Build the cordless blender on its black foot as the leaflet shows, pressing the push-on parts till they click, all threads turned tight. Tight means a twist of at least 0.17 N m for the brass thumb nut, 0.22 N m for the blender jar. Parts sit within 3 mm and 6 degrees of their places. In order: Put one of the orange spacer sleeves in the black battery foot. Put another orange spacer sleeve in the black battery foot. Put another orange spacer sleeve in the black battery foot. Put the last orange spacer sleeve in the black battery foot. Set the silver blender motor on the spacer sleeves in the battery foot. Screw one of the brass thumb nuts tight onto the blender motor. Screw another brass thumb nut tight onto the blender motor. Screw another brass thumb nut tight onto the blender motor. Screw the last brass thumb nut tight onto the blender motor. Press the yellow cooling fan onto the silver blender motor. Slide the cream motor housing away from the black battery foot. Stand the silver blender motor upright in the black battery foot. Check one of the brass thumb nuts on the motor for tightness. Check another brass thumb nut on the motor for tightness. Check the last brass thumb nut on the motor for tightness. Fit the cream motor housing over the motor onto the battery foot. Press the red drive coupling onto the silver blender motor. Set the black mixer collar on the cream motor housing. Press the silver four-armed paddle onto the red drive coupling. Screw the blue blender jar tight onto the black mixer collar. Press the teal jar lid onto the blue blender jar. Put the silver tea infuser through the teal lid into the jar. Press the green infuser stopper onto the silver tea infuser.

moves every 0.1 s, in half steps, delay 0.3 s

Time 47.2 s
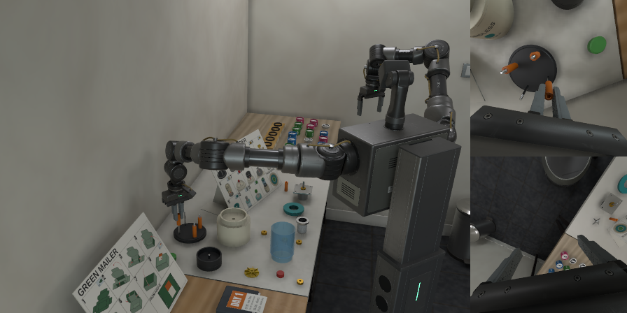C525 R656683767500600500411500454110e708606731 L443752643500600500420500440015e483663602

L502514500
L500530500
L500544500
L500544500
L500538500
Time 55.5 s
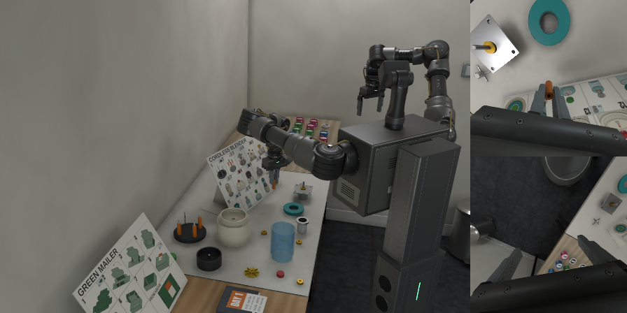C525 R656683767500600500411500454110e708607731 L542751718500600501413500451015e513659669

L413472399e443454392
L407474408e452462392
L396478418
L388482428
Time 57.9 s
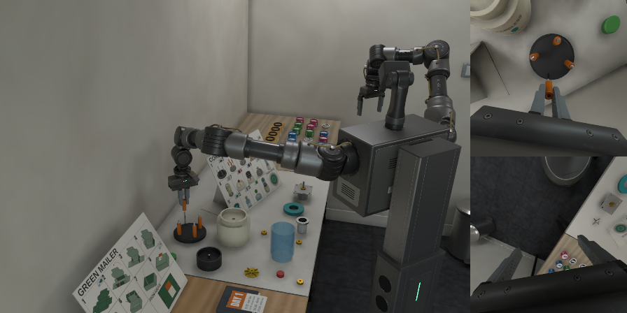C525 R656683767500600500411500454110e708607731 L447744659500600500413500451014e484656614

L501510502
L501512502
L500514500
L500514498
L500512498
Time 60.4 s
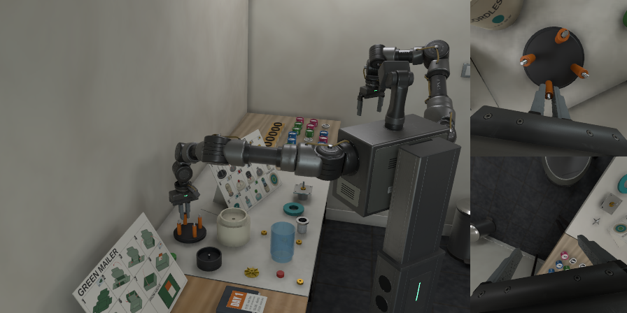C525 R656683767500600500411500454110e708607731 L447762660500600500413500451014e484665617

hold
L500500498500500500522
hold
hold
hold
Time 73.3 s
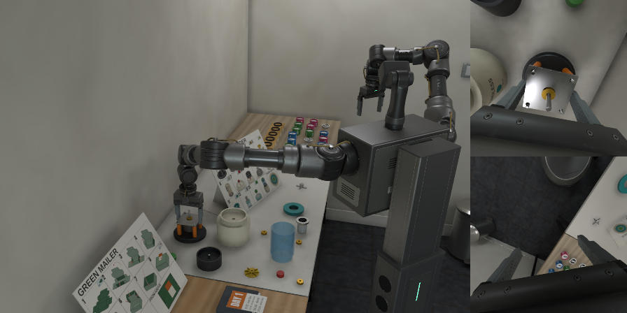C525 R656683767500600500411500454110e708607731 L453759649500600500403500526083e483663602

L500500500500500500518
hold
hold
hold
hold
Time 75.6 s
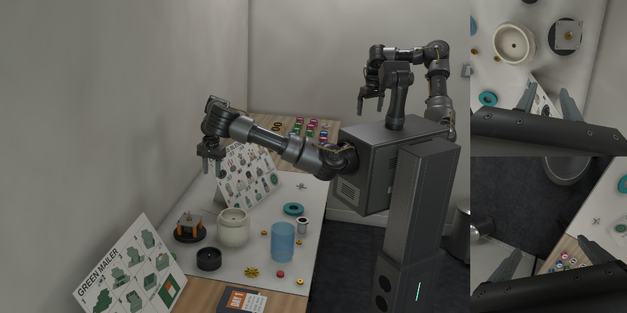C525 R656683767500600500411500454110e708607731 L477715674500600500412500547044e490635616

L586562469500518498500e484526482
L572594447500518498500
L565600442500518498500
L564602439500516498500
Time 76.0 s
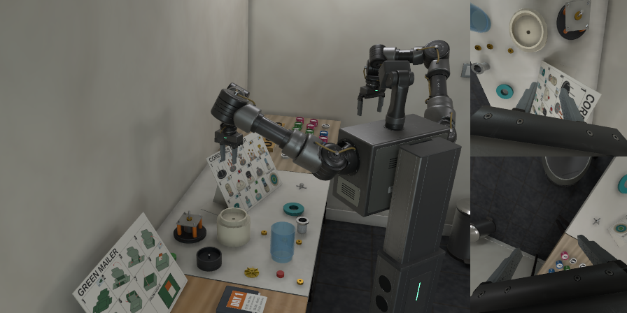C525 R656683767500600500411500454110e708607731 L495708682500600500418500557044e494627621

L565600442500516500500
L565600442500516500500
L563600441500518500500
L561602441500518498500e485576511
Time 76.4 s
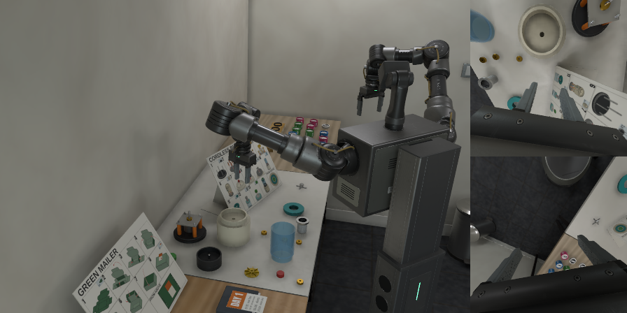C525 R656683767500600500411500454110e708607731 L508726671500600500425500566044e489636617

L559600444500516498500e488586516
L551592450500514498500
L542584461500514500500
L529568474e498560516
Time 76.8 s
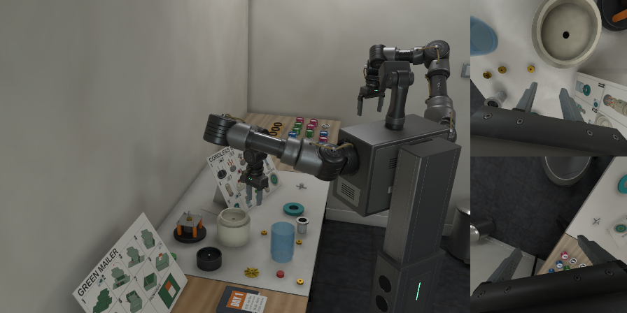C525 R656683767500600500411500454110e708607731 L520746660500600500433500574044e486648619

L518554484e498558508
L508532494e499540498
L502516499
L498504500
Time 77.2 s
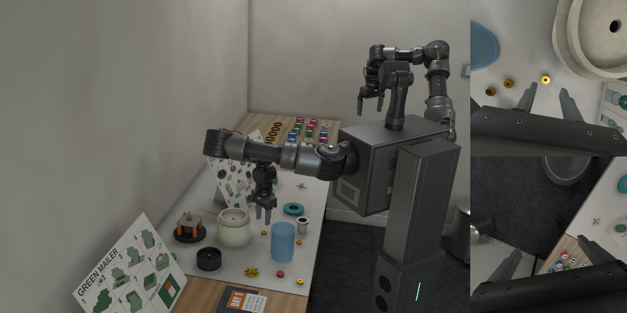C525 R656683767500600500411500454110e708607731 L529762652500600500439500580044e485663623

L500500500
hold
hold
hold
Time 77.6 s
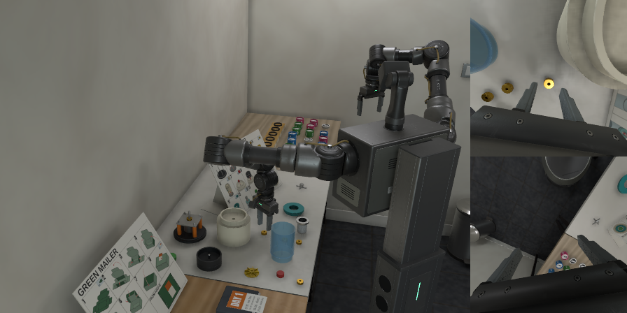C525 R656683767500600500411500454110e708607731 L530766652500600500439500580044e485668622

L500518498
L500536498
L500544498
L500536500
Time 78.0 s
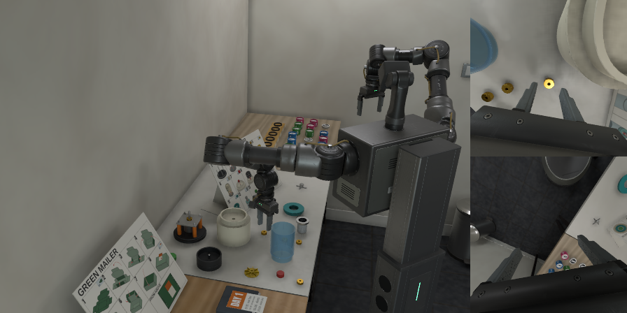C525 R656683767500600500411500454110e708607731 L530766652500600500439500579044e485668622

L500522500
hold
hold
L500500500500500500460
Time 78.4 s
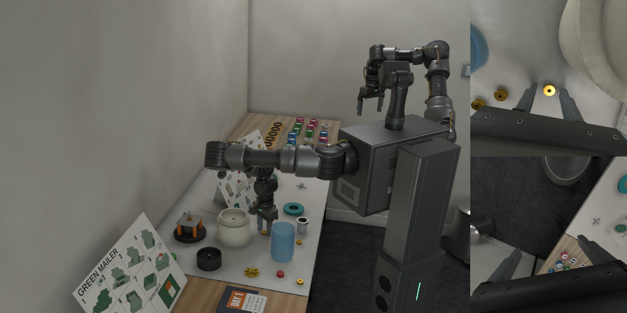C525 R656683767500600500411500454110e708607731 L530774651500600500439500579044e485673623

L500500500500500500460
L500500500500500500460
L500500500500500500467
hold
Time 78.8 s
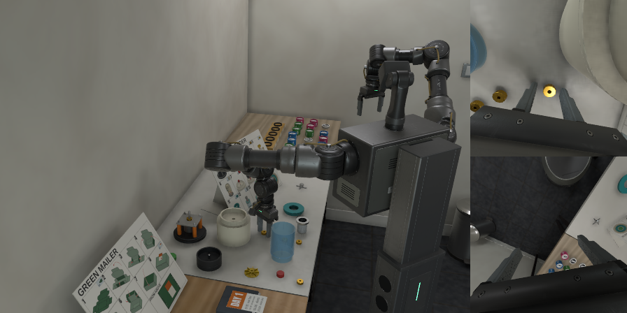C525 R656683767500600500411500454110e708607731 L530774651500600500439500580040e485674623

hold
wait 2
L498474500500496500500
L495446503500488500500
L489420510500472500500
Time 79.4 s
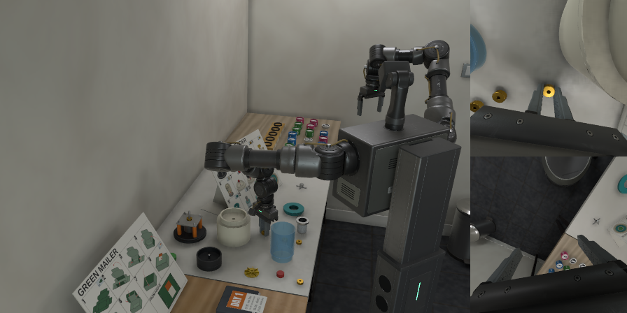C525 R656683767500600500411500454110e708607731 L530775651500600500439500580020e485674623

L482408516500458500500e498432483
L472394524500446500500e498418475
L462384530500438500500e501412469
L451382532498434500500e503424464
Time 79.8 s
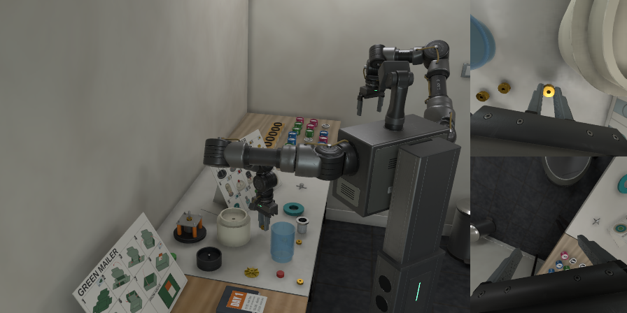C525 R656683767500600500411500454110e708607731 L529766652500600500433500574020e485668621

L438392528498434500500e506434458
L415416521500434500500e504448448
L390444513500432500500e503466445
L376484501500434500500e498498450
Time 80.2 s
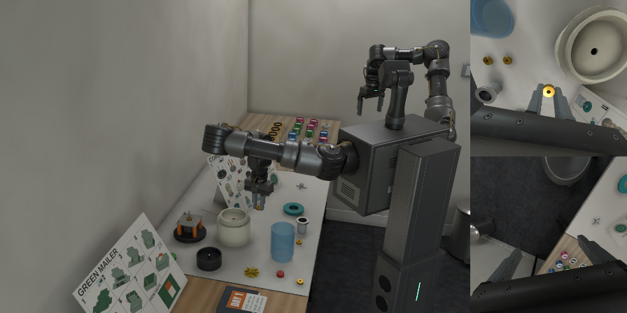C525 R656683767500600500411500454110e708606731 L522745657500600501410500544021e485653615

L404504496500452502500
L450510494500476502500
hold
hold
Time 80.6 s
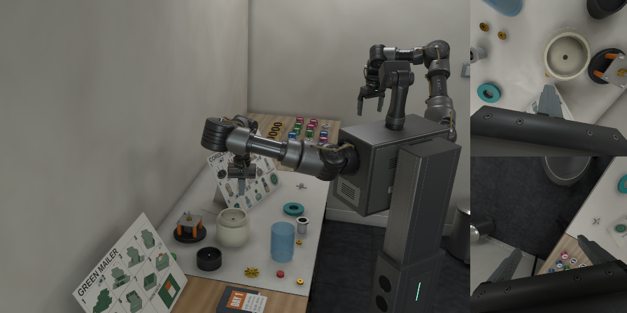C525 R656683767500600500411500454110e708607731 L503733660501600500400501501000e485646605

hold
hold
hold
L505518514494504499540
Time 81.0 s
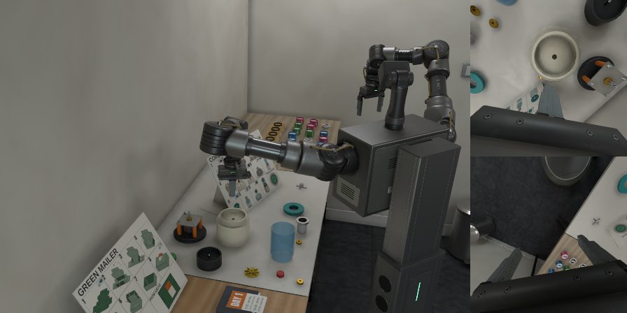C525 R656683767500600500411500454110e708607731 L497734660500600500401500490000e485648603

L514536528488508499540
L523554542480514499540
L524564547478516499536
L521570542478516499500
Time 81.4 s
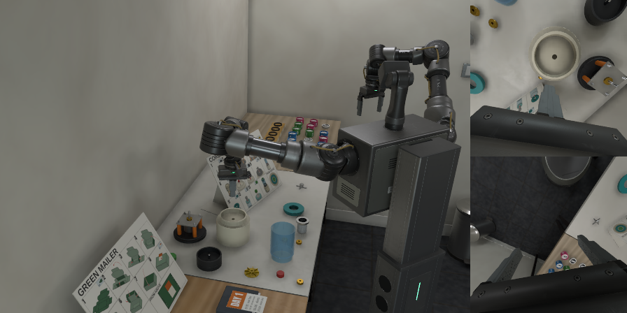C525 R656683767500600500411500454110e708607731 L497735660500600500400500491000e485648604

L516570528482512500500
L509560514489508502500
L503546507496504501500e510520535
L500528502
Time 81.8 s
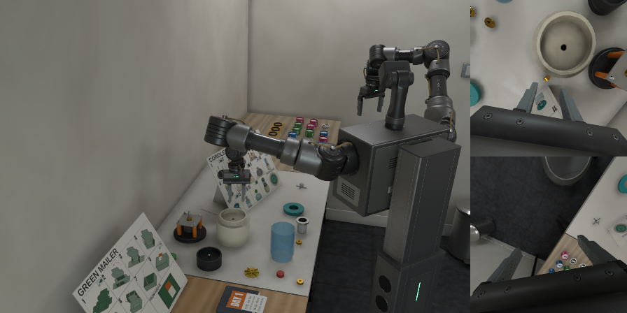C525 R656683767500600500411500454110e708607731 L501746668500599485400500500044e487651626

L500512500
hold
hold
L500500500
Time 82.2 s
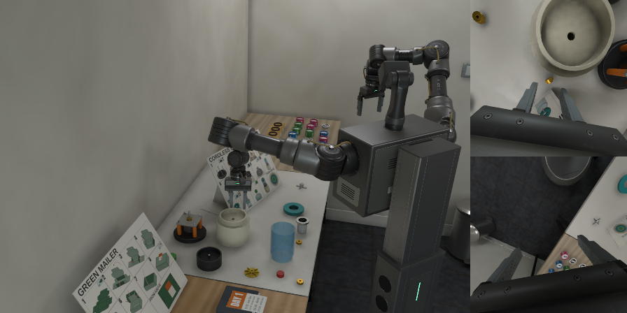C525 R656683767500600500411500454110e708607731 L502756670499598480400500504044e490655635

hold
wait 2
L500504500501486502491
L500512498503474505500
L499522498504462507500
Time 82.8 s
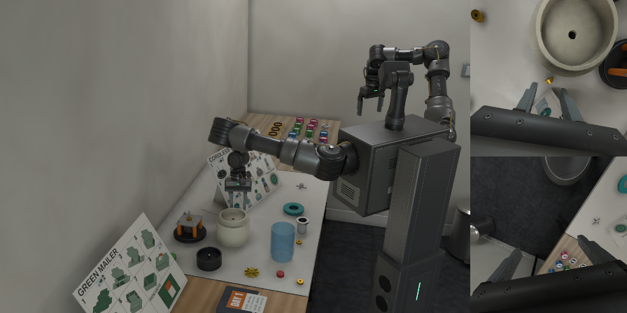C525 R656683767500600500411500454110e708607731 L502757670499598480400500504044e490655635

L497528497504456509500
L496532499504456509500
L496534499504460509500
L496532499503470507500
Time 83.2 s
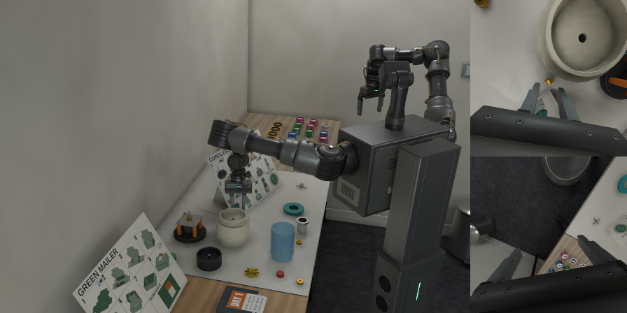C525 R656683767500600500411500454110e708607731 L502759670499598482401497486035e489657634

L497528497503478505500
L499520498501488502500
L500514498
L500508500
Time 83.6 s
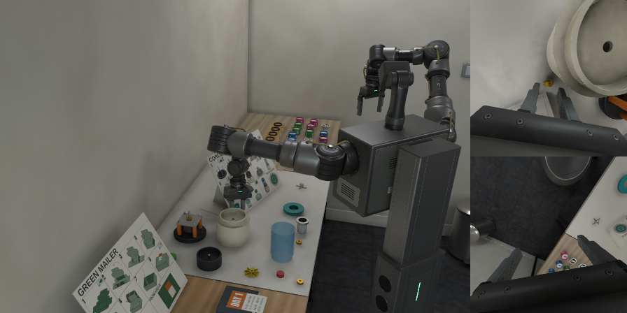C525 R656683767500600500411500454110e708607731 L501766670498599483408492462035e488662633

hold
hold
L500500500
hold
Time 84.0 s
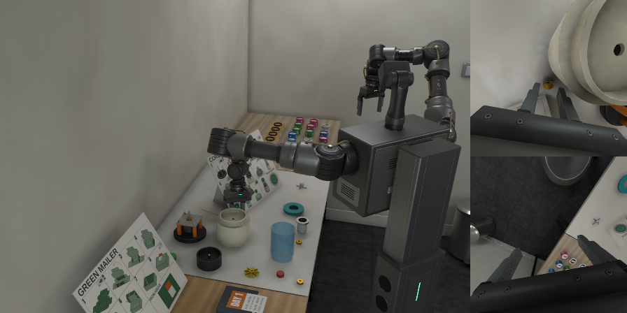C525 R656683767500600500411500454110e708607731 L501768670498599484409492459035e488665633

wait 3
L500504498
L500510498
L499512496
L499512496
L499512496
L500514498
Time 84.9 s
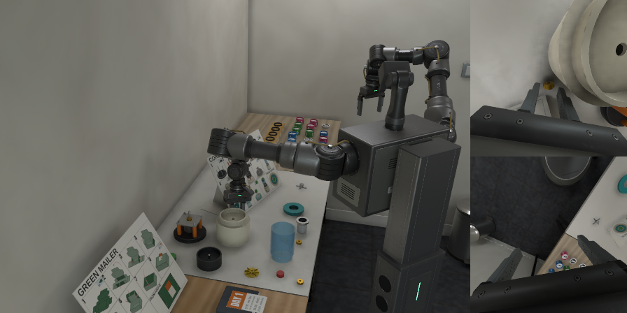C525 R656683767500600500411500454110e708607731 L501769670498599484409492459035e488665633

L500512500
L500512500
L500512500e501502506
hold
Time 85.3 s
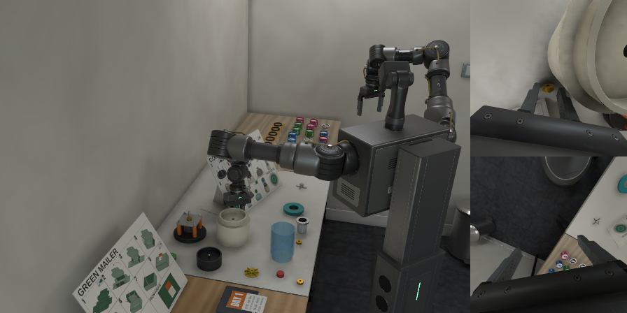C525 R656683767500600500411500454110e708607731 L501772669498599484409492459035e488667633

hold
L500500498
L500500498500500498465
hold
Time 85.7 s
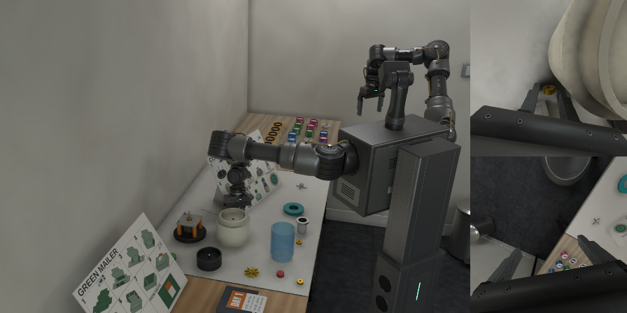C525 R656683767500600500411500454110e708607731 L501774669498599484409492459035e489668634

L500500500
hold
hold
hold
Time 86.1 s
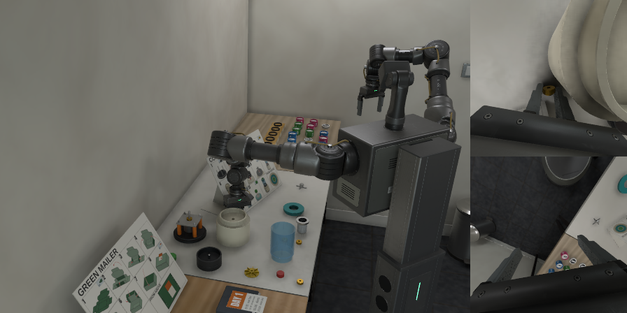C525 R656683767500600500411500454110e708607731 L501774669499599484409493459023e488668634

hold
L500492500
L501484502
L503470503
L512462503
L528460503498500500500
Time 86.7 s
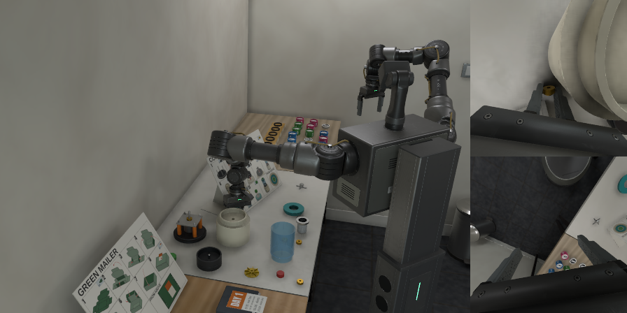C525 R656683767500600500411500454110e708607731 L501773669499599484409493459022e488668634

L549466499494500499500
L567478495487502495500
L577488487480502491500e524498553
L580496482469502484500e529502567
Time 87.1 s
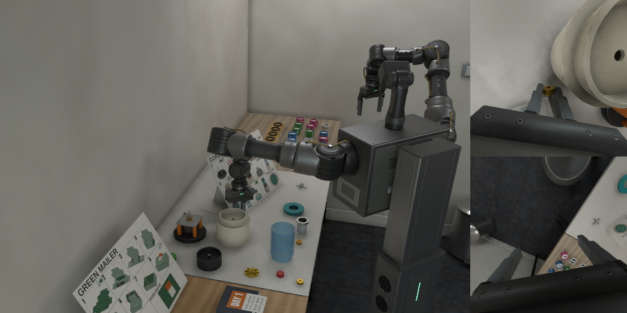C525 R656683767500600500411500454110e708607731 L505766669499599484409492459022e488664633

L578496475460504480500
L572498472452504476500
L569498469446504475500e557518596
L561500469444504474500e570522601
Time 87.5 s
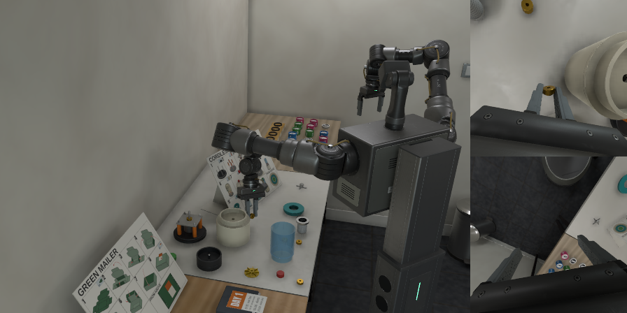C525 R656683767500600500411500454110e708607731 L519764667506595469408493461022e492663642

L555500474446504475500e583524602
L549508477450504476500e586544588
L540514481458504480500e586550580
L528522486467502484500e580550562
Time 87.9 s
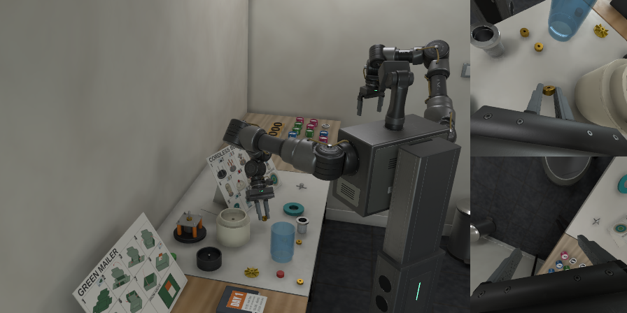C525 R656683767500600500411500454110e708607731 L531764661519577438406496466022e503667659

L519524490476502488500e567550547
L510526494485502492500e547550528
L505526495e526546512
L500522498496500499500e516534502
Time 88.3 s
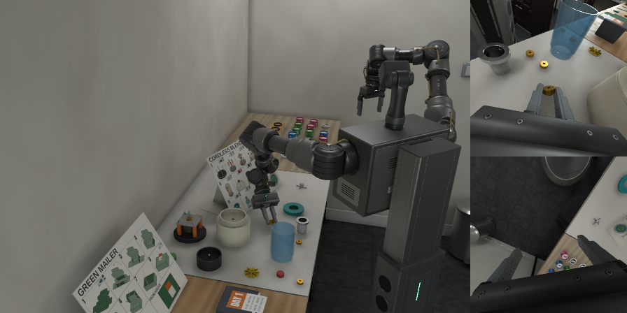C525 R656683767500600500411500454110e708607731 L538767658526555420405499469022e519675675

L500516500
L500510500
hold
hold
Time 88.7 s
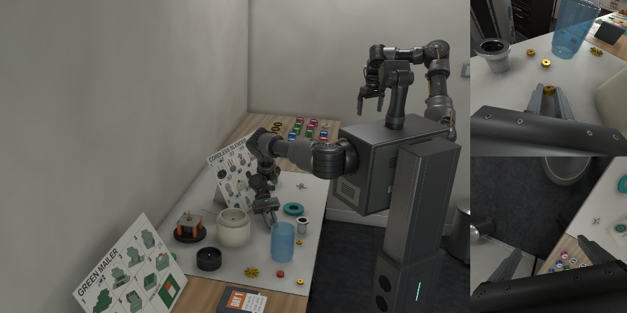C525 R656683767500600500411500454110e708606731 L539771657527550417405500469022e526684678

hold
L500502498
L500504498
L500506498500500500524
hold
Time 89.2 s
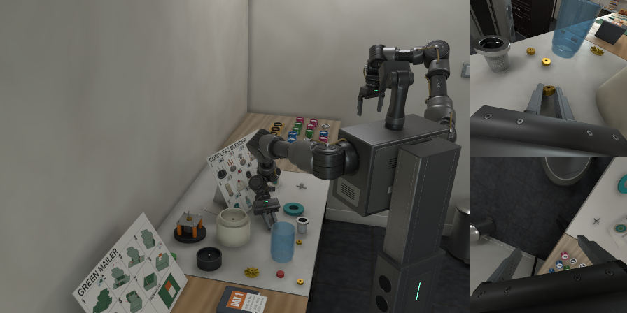C525 R656683767500600500411500454110e708607731 L540772658527550417405500469022e527685679

hold
hold
hold
hold
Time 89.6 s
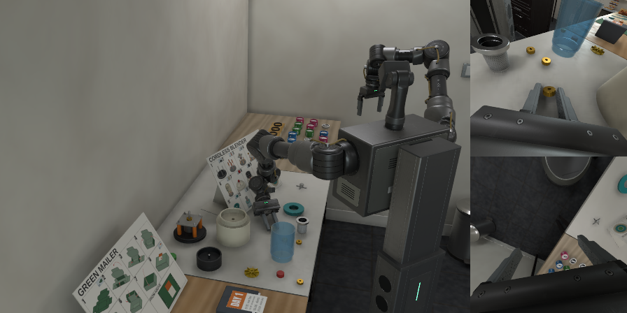C525 R656683767500600500411500454110e708607731 L540773657527550417405500469038e527686678

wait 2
L500484500506500501500
L498472501513500505500e454446479
L497474503527502508500e428430458
L497490503540502512497e414434438
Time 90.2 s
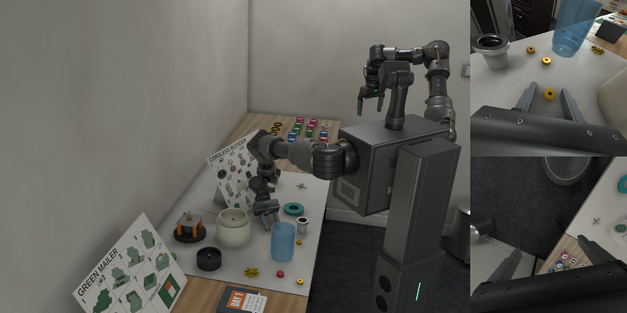C525 R656683767500600500411500454110e708607731 L540773657527550417405500469046e527686678

L497500505554504515500e404442420
L496500507561502519500
L498498510567504520500e415468400
L497496512572504519500e423474399
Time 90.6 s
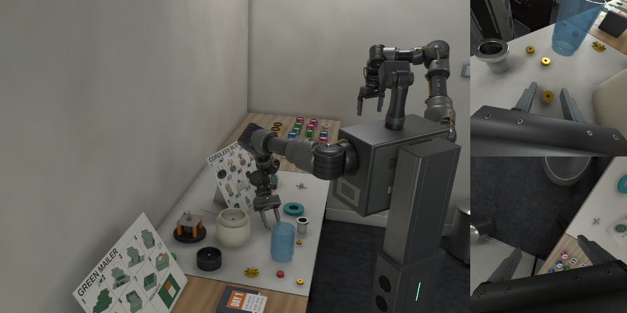C525 R656683767500600500411500454110e708607731 L539769658523563426404500471046e515675671

L497496512570504519500e437486409
L497494512562502515500e450502418
L498494508553502513500e463514430
L497492505544502513500e472514446
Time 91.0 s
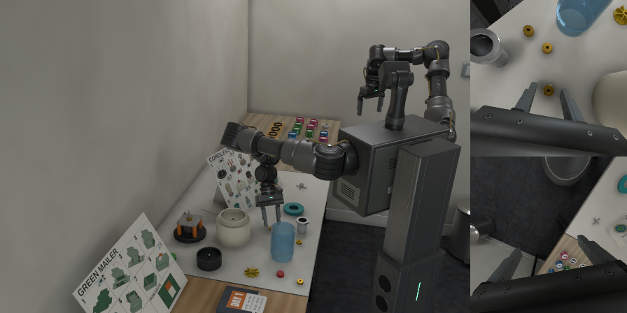C525 R656683767500600500411500454110e708607731 L539769659511590459404499473046e499668653

L499488498529502509500e483502467
L501488488514502503500
L503492488
L501498494
